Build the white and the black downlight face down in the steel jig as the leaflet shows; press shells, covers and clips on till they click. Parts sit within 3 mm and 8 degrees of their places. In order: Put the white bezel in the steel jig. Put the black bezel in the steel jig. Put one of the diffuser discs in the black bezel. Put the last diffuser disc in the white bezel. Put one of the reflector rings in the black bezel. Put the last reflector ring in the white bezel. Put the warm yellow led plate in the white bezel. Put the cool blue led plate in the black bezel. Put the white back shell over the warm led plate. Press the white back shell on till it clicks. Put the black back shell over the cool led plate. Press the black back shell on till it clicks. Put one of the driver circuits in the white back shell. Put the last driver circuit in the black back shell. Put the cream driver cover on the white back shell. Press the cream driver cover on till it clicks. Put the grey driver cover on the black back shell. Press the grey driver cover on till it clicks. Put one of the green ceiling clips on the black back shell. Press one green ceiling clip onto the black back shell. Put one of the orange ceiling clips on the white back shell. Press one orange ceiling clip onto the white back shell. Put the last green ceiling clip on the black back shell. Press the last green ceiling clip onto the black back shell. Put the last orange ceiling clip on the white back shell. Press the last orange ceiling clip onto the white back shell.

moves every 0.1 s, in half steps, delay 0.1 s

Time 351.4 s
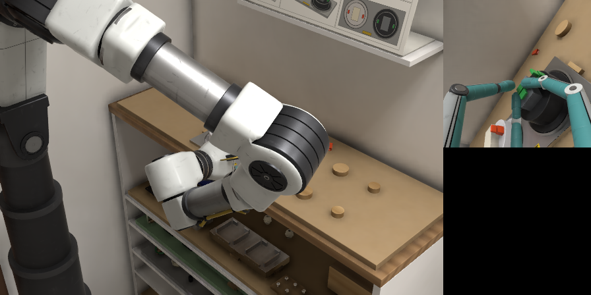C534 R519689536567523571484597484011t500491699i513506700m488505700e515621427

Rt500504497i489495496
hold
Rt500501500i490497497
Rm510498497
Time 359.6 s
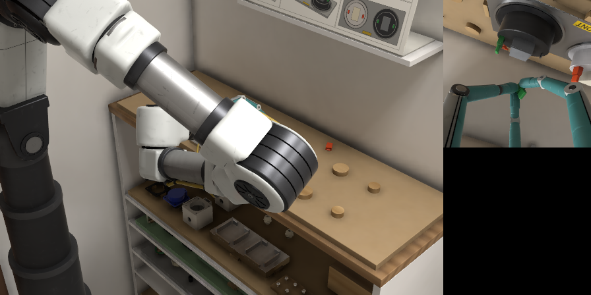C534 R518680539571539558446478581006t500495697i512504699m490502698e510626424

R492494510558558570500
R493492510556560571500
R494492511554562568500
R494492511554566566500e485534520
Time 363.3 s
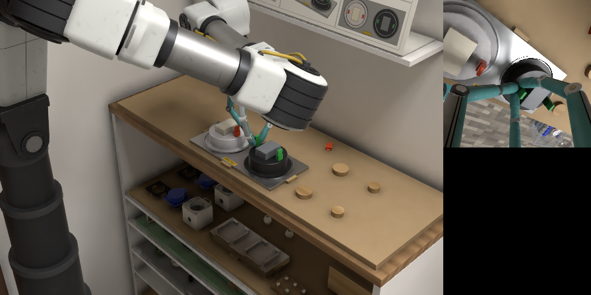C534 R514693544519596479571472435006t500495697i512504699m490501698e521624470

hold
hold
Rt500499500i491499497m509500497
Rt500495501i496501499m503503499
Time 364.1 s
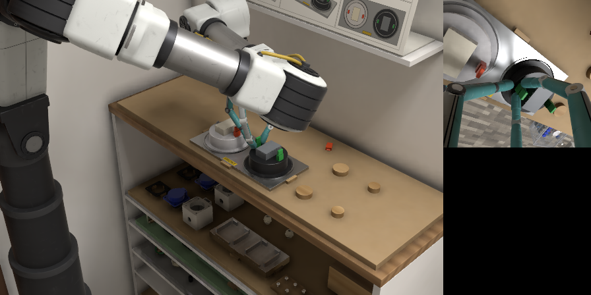C534 R514694544519596479571472435016t500486699i514507699m487506699e521624470

R496490500i501501500m499501500
R496480500
R499474498506502504500i500499500
R504480494514506511500m501499500
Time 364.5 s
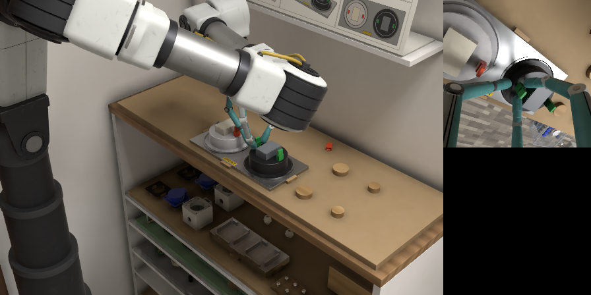C534 R514693544519596479571472435022t500483700i515509699m484509700e521624470

R508488490522510519500
R511494486528512523500
R511496486528512523500
R508496488522510519500
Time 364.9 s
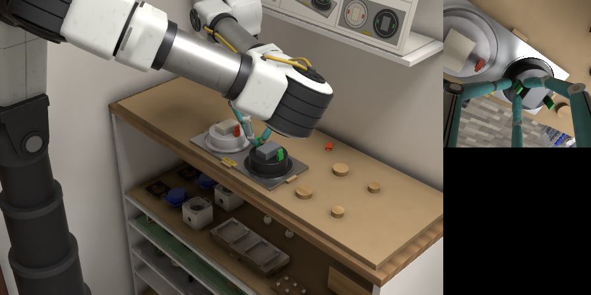C534 R515691543510599489569485430021t500483700i515508699m485508700e522622461

R504496494515508513500
hold
R498498501503502503500
hold
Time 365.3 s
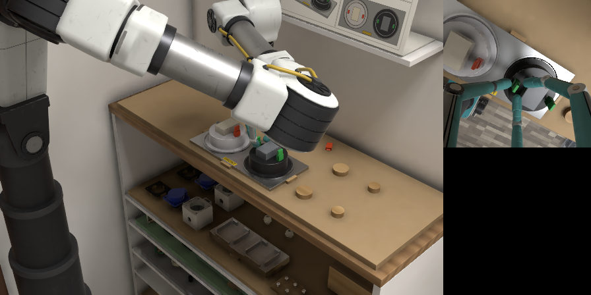C534 R516691542500600499566499425021t500483700i515508699m485508700e522621452

hold
hold
Rt500506500i496498500m505497500
hold
Rt500506500i496498500m505497500
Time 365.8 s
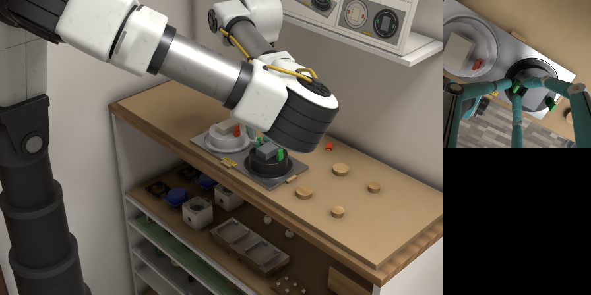C534 R516691542500600500566500425019t500485700i514508699m486508700e522621452

Rt500503500i496498500m504498500
Ri499500500m501500500
Rt500508497i491495497m509495496
Rt500515494i484490493m517490492
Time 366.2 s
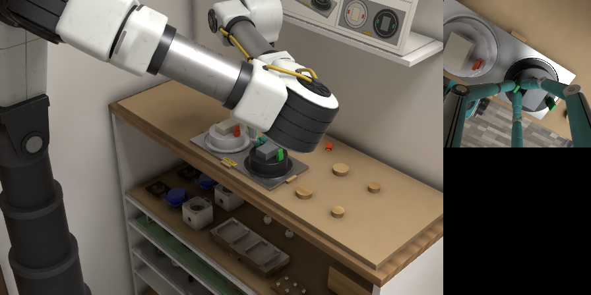C534 R516691542500600500566500425009t500490700i510506700m491505700e522621452

Rt500516493i482489491m519488491
Rt500512495i492492495m512489494
Rt500508497i497493498m507490496
Rt500510496i496492497m508489495
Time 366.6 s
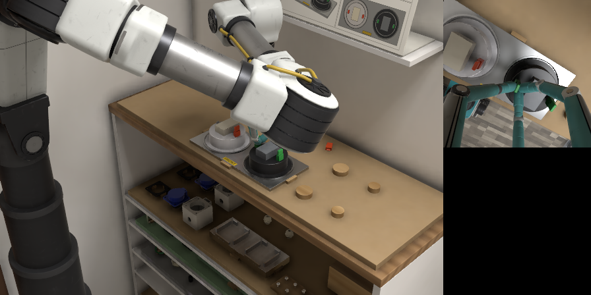C534 R516691542500600500566500425002t500492699i505505698m495505698e522621452

Rt500512495i494491496m511488494
Rt500514495i493491496
Rm511488494
R496498502502502499500i493490496m511487494
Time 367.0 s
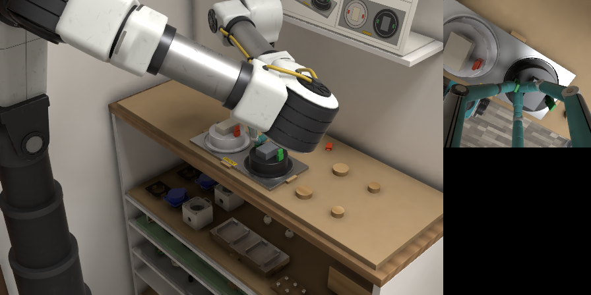C534 R516691542500600500566500425002t500492699i505505698m495505698e522621452

R496496500503512497500
R495496498506520493500
R495496498506518493500
R495498498t500515494i494490496m510487494
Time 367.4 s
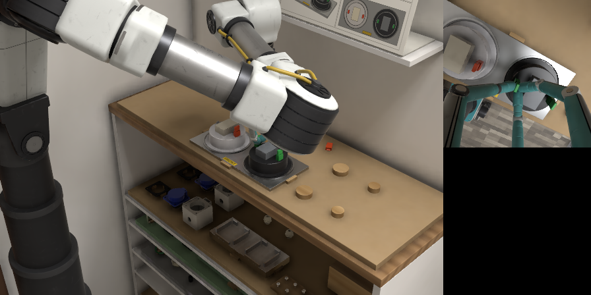C534 R516690543501600501562500422002t500491699i505504698m495504698e522622451

R497506499
R497514499e499498494
R497520497
R497522497m510485493
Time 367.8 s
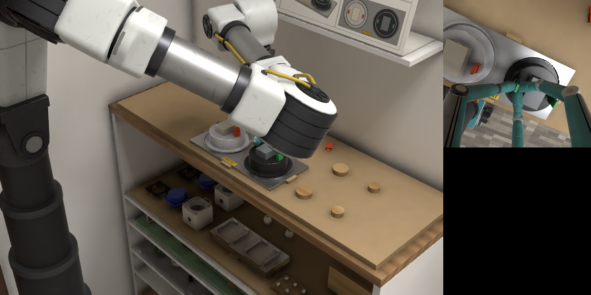C534 R516691542503600503558500419002t500492698i505504697m495504698e521622449

R497522497t500516494i492488495m512484492
R497520499t500518493i490486494m514482491
Ri482488491m520487490
Rm519488491
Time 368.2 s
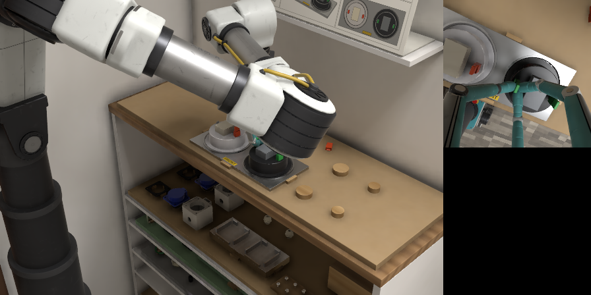C534 R515692542504600503558501419001t500492698i505504697m496503697e521622449

hold
hold
R497504499t500527488i471481483m531480483
R498490501t500526489i472482484m529482484
R498488501498500501500t500509497i490494496m510494496
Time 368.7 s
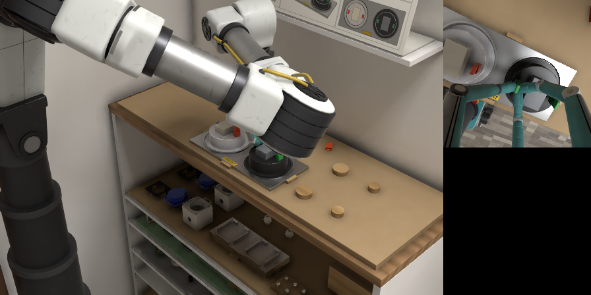C534 R515692542504600503558500419000t500493697i504505697m496504697e521622449

Rt500499500i501500500m499500500
R496492500t500498500i502500500
Rt500498500i502501500m498500500
Rt500498500i502501500m498500500
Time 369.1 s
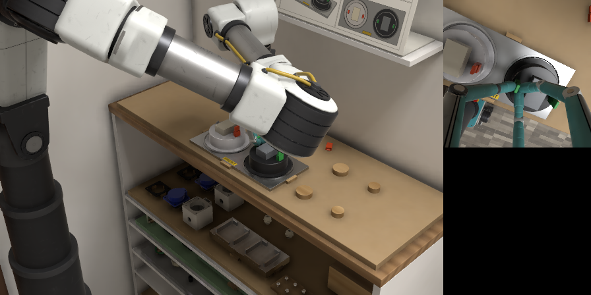C534 R515691542503600502558500419004t500490698i505506698m494506698e521622450

Rt500495500i506503500m494502500
Rt500493501i507502501m493502501
Ri507502501m493502501
Rt500497501i505501501
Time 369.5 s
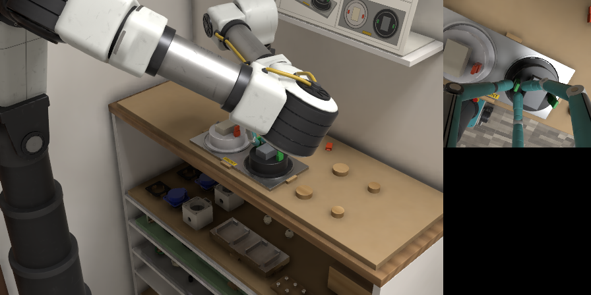C534 R515691542503600502558500419015t500485698i511509698m489508698e521622450

Rt500498501i503501501m497501501
hold
hold
R498470501
R505446502503494497500
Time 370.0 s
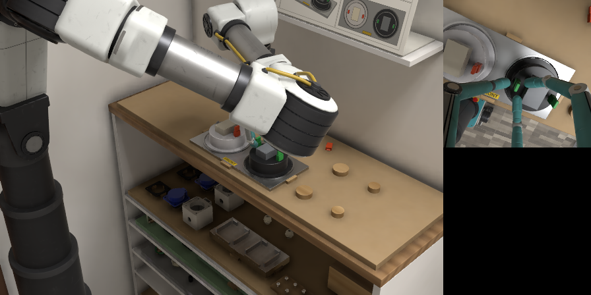C534 R515691542503600502558500419024t500481700i516510699m484509699e521622450

R525440506508478488500
R547460512515460480500
R573494516520442471500
R590524519526430464500e492480429
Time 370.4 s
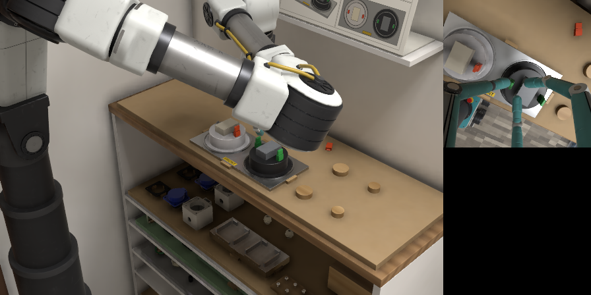C534 R520683544508599507567500426024t500481700i516510699m484509699e523618448

R599542519528422461500
R603548519529418458500
R603550520529420458500
R600548517528424461500
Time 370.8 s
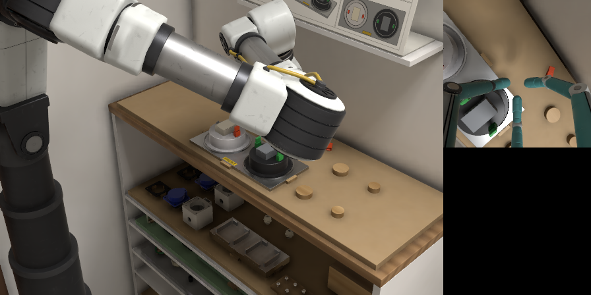C534 R537688549521593529592492461024t500481700i516510699m484509699e521616437

R588542515526434466500
R574534513522444470500
R555524510518458477500
R539516509514470483500
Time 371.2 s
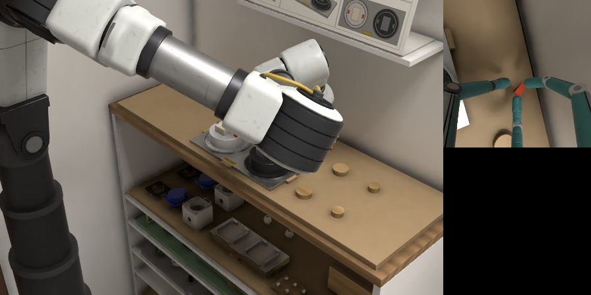C534 R553695553522583552597476498024t500481700i516510699m484509699e519615429

R520508504509482491500
R507504501
hold
hold
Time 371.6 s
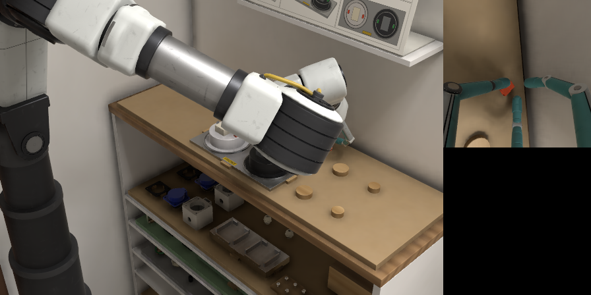C534 R559698555520578560594469510024t500481700i516510699m484509699e519614428

hold
R497508499499498498500
R496518500499494498500
R496524500
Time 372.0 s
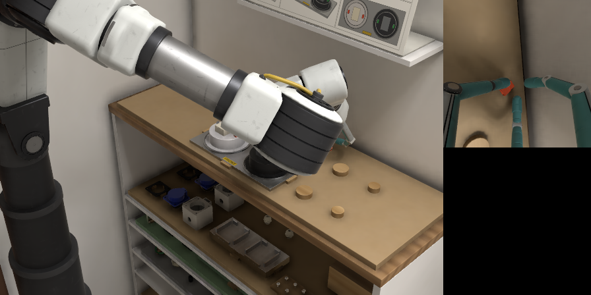C534 R559698555520578560594468510024t500481700i516510699m484509699e518614428

R496522500
R496516500e502500505
R496510500
R498504501
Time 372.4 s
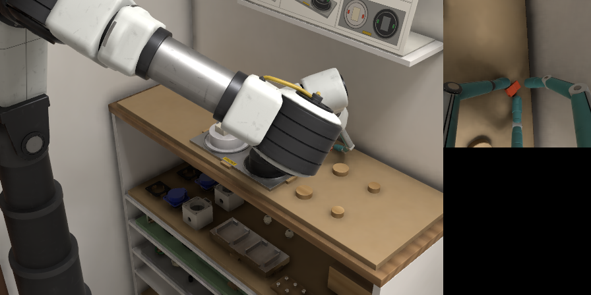C534 R558702555519578560594468512024t500481700i516510699m484509699e518616429

hold
hold
R498502501498500501500
hold
Rt500502500i498498500m502499500
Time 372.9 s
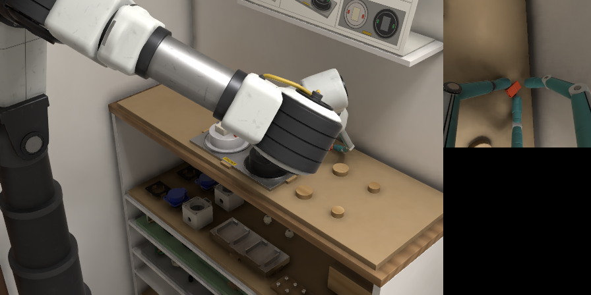C534 R558703555518578560594468512024t500482699i516510699m484509699e519615429

Rt500504500i493496500m504498500
Ri496497500
Rt500504500i496498500m504498500
Rt500504500i497498500m504497500
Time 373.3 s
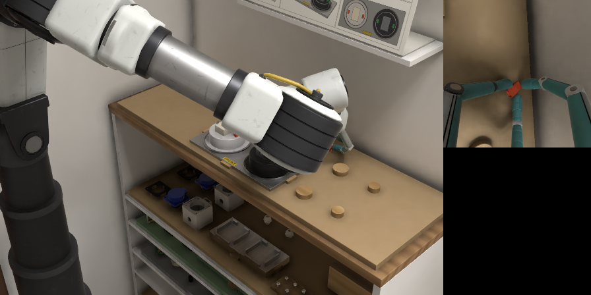C534 R558703555518578560594469513015t500485699i511507699m487508699e519615429

Rt500501500i498499499m502498499
Rt500504498i494496497m507495497
Rt500505498i494496497m508494496
Rt500507498i494496498
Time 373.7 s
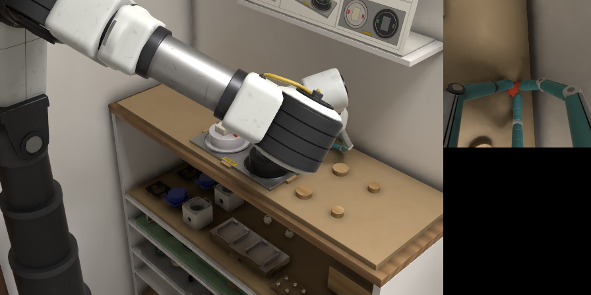C534 R558703555518578560594469513011t500486699i508505698m489507699e519615429

hold
Rm504493498
Rt500503499i502501501m501493499
Ri503502501
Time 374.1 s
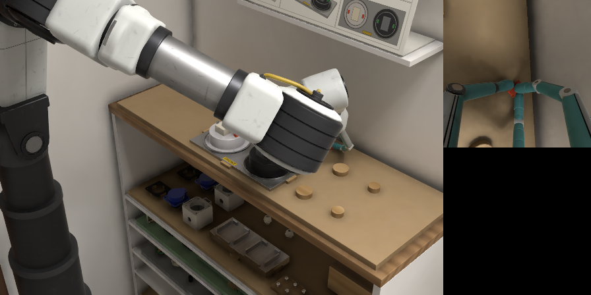C534 R558703555518578560594469513005t500487699i502501696m491508699e519615429

hold
hold
R496470495500498500500
R494444483500494500500
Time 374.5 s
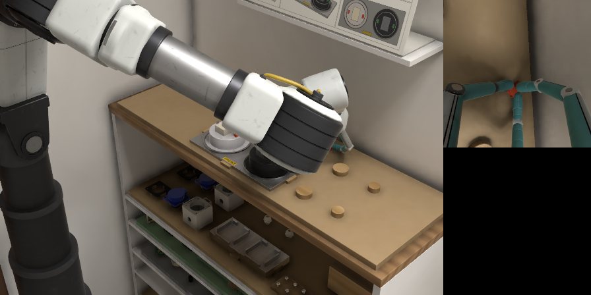C534 R558703555518578560594469513008t500487699i505503697m489507699e519615429

R488436448497480499500
R480452411494468501500
R475472382491456500500
R473484372492452501500
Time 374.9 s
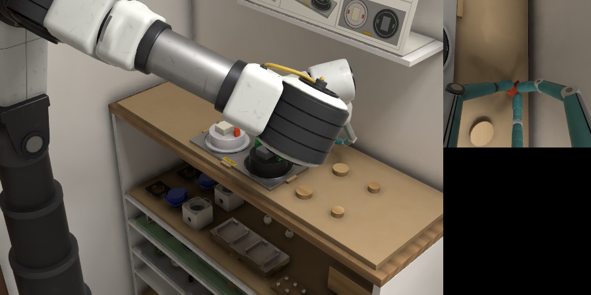C534 R557695547513579560592469522008t500487699i505503697m489507699e519606422

R472492370492450501500
R473494372492448501500i499500500m504494498
R477496370492446501500t500505499i498499500m505494498
R485494369495442502500m506493497
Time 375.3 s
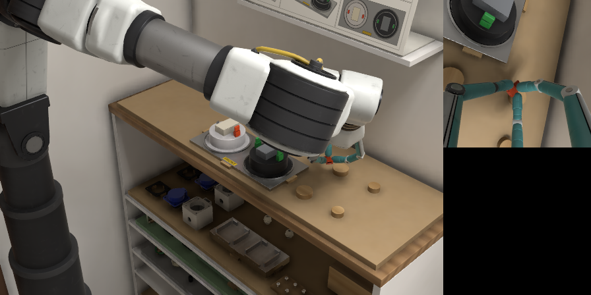C534 R552694524496582557582470549008t500487699i505503697m489507699e515594410

R498496369497438503500t500506498i497498499m507493497
R512496370500432504500
R529496373503426507500i499499499
R541496376506424508500m506492497
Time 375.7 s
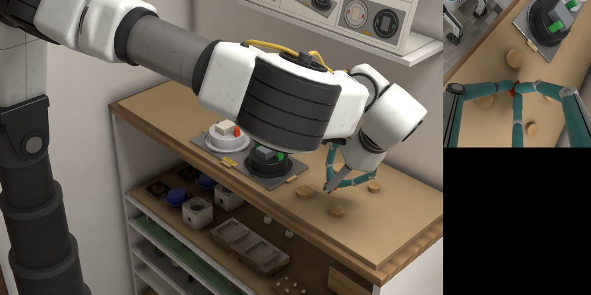C534 R551694501476583550560472575005t500487699i502501696m490507699e512590405

R545500386509426509500
R543508400509434509500e543544581
R527524429505452506500
R514536459502470504500
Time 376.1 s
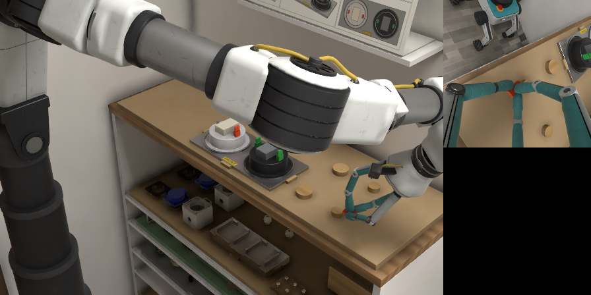C534 R557694480453579539525469592005t500487699i502501696m490507699e517595413

R501530482
R497516493t500503499i503502501m503493498
Rm502494499
hold
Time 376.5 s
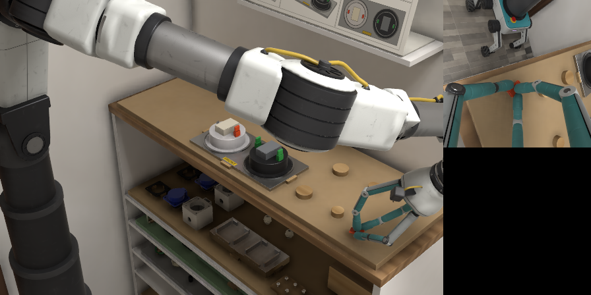C534 R559699474447578534514468594006t500487699i502501696m489507699e520599420

Ri501501501
Rm504495498
hold
hold
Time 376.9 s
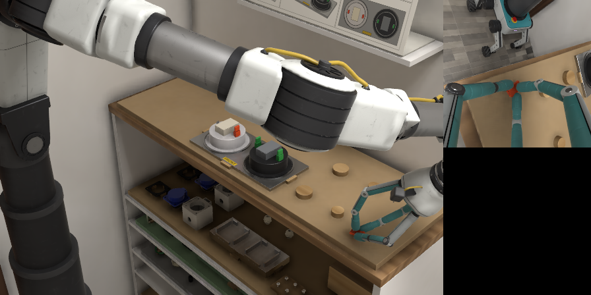C534 R559700474447578533514469594009t500487699i505503698m488506700e520599420

R496496502
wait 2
R496504502
R496512500
R496514500
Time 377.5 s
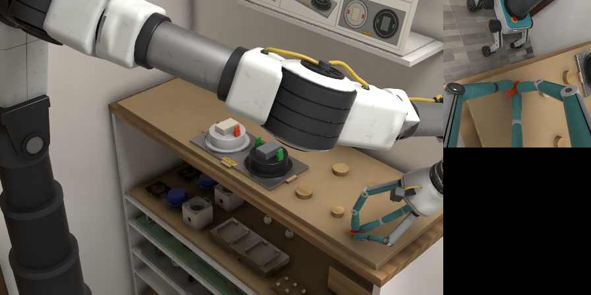C534 R559700474447578533514469594009t500487699i505503698m488506700e520600420

R497510499
R497504499
Rt500502500m504496499
Rt500501500m501499500
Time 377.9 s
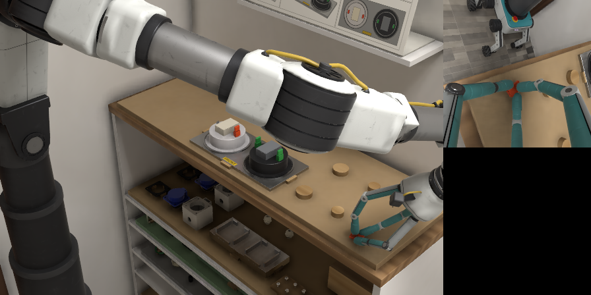C534 R559702474447578533514469594009t500487699i505503698m488506700e520601421

Rt500499500m499500500
Ri501501500m499501500
Rt500498499i502501500m498501499
Rt500498500i503502500m498501500
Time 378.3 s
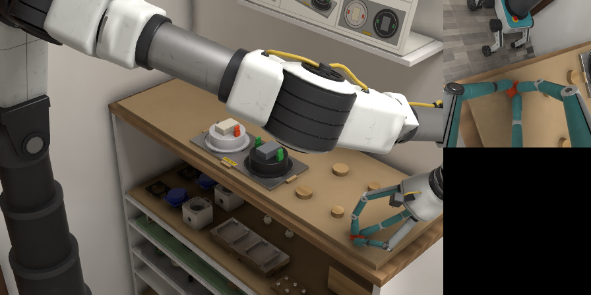C534 R559702474447578533514469594011t500485699i505503698m487508700e520601421

Rt500497500i503502500m497501500
Ri507504501
Ri507504502
Rt500500501i506503502
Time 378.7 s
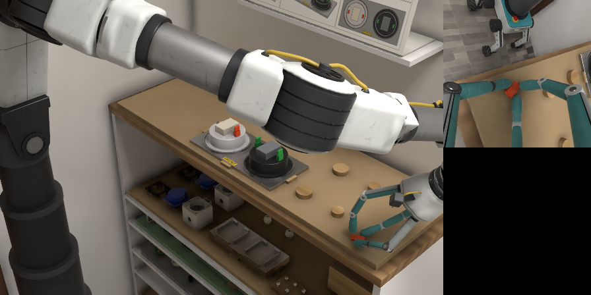C534 R559702474447578533514469594020t500482699i511507698m484509700e520601421

Rt500500501
Ri502501500
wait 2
R496470502503494497500
R495446502506486493500
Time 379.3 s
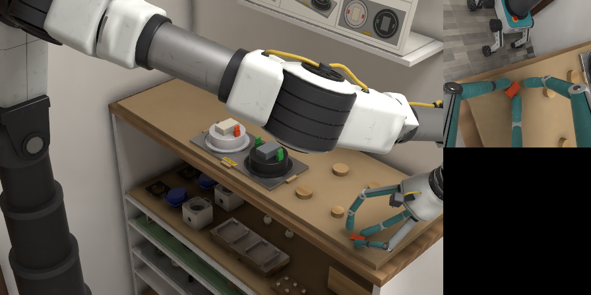C534 R559702474447578533513469594024t500482700i516509699m484509700e520601421

R495438502515470485500
R495452502524454476500
R494472501531436466500
R494486501537424459500
